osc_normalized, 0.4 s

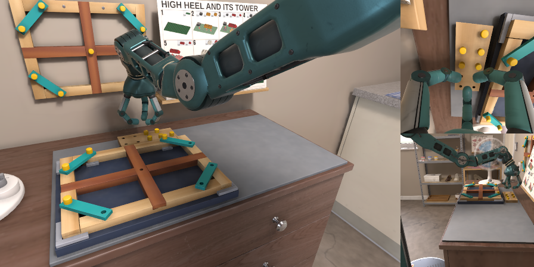R 665 -151 73, -1 0 -100, -65 76 1, 24, tips 0 -21 137, 18 10 136, -17 10 136. Base. Camera 102 296 386, 55 -71 -44, -78 -62 3

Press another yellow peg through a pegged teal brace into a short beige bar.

[0.036, -0.077, -0.118, 0.000, 0.000, 0.000, 0.67, 0.000, 0.000, 0.000, 0.000, 0.000, 0.000, 0.000, 0.000, 0.000, 0.000, 0.000, 0.000]
